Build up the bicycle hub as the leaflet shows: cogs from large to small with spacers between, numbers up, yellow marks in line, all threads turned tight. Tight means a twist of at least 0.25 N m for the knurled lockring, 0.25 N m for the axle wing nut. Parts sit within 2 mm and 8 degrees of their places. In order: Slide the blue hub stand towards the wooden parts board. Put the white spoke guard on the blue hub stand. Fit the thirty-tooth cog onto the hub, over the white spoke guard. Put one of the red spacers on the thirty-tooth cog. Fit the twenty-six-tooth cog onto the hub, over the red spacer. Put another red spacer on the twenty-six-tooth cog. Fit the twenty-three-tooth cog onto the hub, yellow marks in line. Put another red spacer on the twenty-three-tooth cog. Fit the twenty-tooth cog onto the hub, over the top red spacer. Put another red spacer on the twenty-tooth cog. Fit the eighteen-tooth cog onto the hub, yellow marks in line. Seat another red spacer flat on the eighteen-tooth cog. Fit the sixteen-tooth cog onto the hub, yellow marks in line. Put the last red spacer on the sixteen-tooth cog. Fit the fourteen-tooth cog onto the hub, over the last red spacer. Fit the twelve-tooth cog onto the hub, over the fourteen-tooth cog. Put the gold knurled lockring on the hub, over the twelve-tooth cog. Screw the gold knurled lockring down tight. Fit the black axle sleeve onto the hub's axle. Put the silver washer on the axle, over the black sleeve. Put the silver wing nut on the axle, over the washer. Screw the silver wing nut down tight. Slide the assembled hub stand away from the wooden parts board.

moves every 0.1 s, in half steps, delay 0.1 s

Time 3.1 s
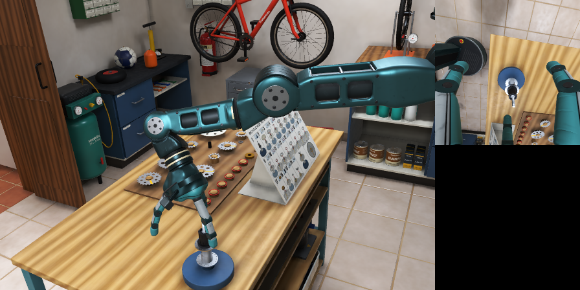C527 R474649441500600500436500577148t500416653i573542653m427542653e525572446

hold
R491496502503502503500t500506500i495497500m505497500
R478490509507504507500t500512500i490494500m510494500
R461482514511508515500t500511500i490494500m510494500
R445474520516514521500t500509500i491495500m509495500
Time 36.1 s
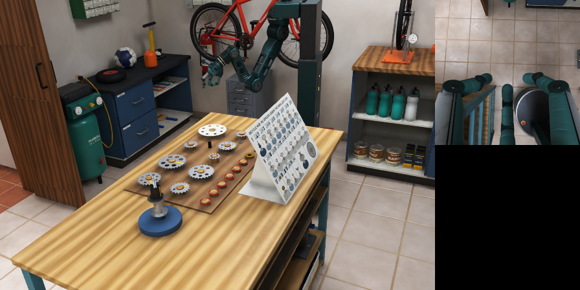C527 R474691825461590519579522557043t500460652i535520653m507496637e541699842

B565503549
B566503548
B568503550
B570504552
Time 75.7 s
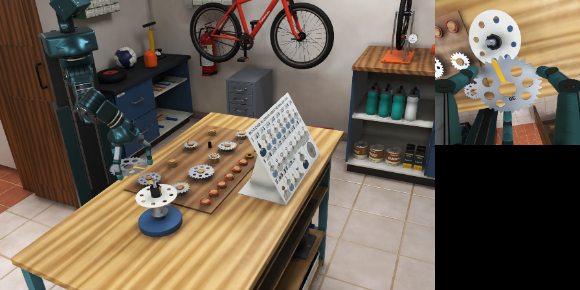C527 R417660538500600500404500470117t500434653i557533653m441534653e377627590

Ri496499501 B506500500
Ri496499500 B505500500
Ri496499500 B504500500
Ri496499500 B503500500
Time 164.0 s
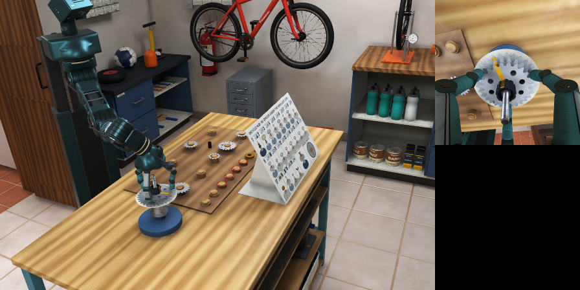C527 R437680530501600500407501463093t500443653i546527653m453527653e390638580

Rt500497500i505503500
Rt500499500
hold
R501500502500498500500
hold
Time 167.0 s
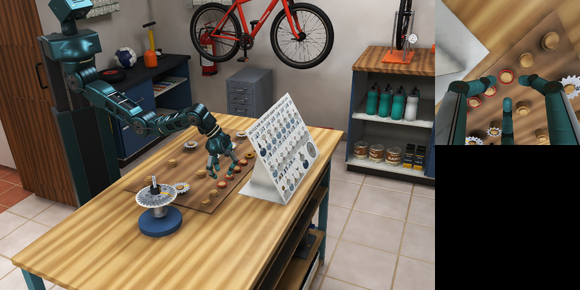C527 R490697580500600500402500518047t500468652i527516652m472516652e418657616

hold
hold
hold
hold
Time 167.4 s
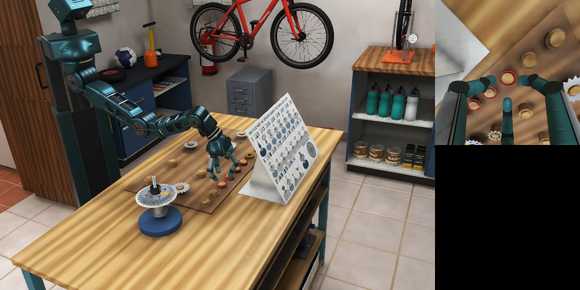C527 R490698581500600500402500518047t500468652i528516652m472516652e418658616

hold
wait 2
R500514500500502500500
R500528500
R500536500500502500500
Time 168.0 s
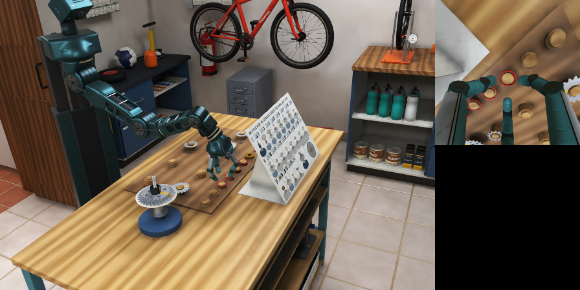C527 R490699581500600500402500518048t500468652i528516652m472516652e418659616

R499534498
R499530498500502500500
R500522500
R500512500
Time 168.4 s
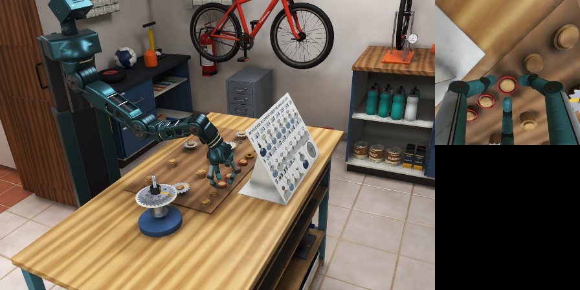C527 R490706580500600500402500520048t500468652i528516652m472516652e417661617

hold
R500500500
hold
Rt500503500i498499500m502499500
Rt500508500i496498500m507496500
R500500500500498500500t500510500i496497500m509495500
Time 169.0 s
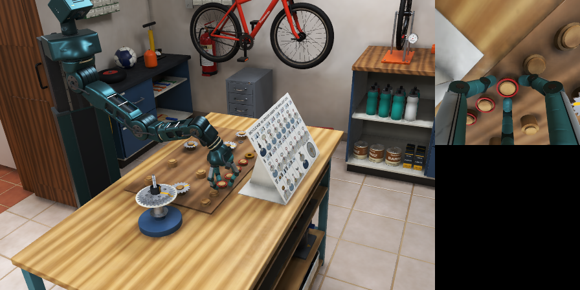C527 R490708581500600500402500520047t500468652i528516652m472516652e417661617

R500500500500496500500t500505500i496497500m504497500
Rt500501499i498499499
Rt500503498i494496497m505497497
Rt500504498
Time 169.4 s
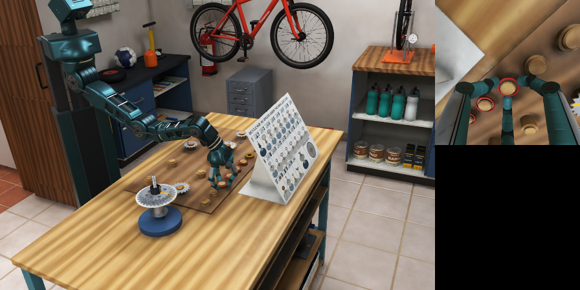C527 R490708581500600500402500518038t500474653i525514653m477513653e417661617

hold
Ri497498499m504498499
hold
hold
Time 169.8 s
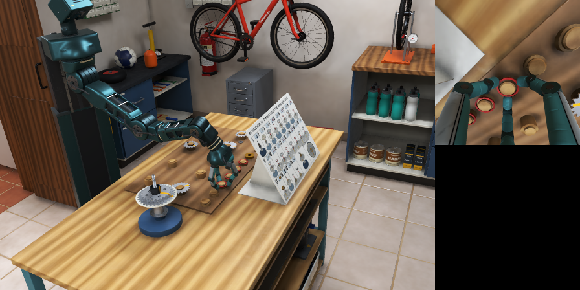C527 R490708581500600500402500518037t500474652i524514652m477513652e417661617

Rt500503499
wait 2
R501498502
R501496502
R501488502
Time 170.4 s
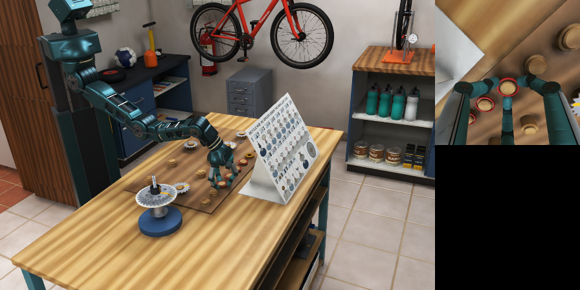C527 R490708581500600500402500518037t500474652i524514652m477513653e417661617

R499476498
R493452490
R482434475502504499500
R466430453502510499500
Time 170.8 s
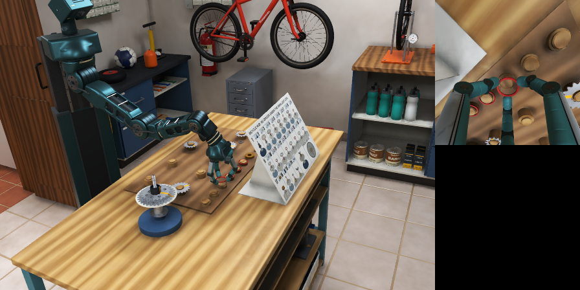C527 R489700579500600500402500518037t500474652i524514652m477513653e417660616

R451434433500514500500
R443438426500514500500
R440440425501514502500
R437438429501516502500
